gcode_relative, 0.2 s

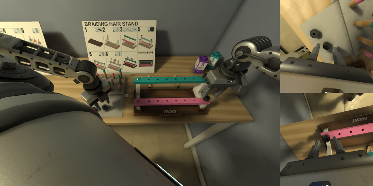R 499 -33 123, 1 0 -100, -64 77 0, 42. L 208 351 43, 0 0 -100, 100 -4 0, 42. Base. Head 37 53. Camera 99 45 490, 49 37 -79, 60 -80 0

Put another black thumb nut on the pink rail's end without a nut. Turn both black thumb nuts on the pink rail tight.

T1 G91 G1 X0.1 Y0.1 Z-10.3 A-0.3 B0.4 C0.0 S41.9
T2 G91 G1 X1.5 Y0.0 Z-10.4
